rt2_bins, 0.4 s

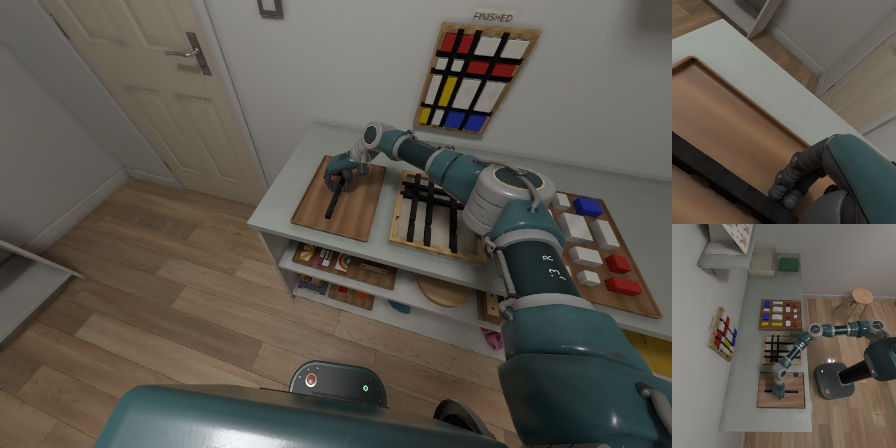R 650 62 24, 1 -1 -100, 18 98 -1, 19, tips 15 30 124, 24 64 125, 6 64 125, -10 40 66, -21 39 59. Base. Camera 127 7 556, 58 7 -81, 12 -99 0

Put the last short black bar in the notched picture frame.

0 128 128 126 128 128 128 211 128 130 128 128 126 128 128 126 128 128 128 128 128 128 128 128 128 128
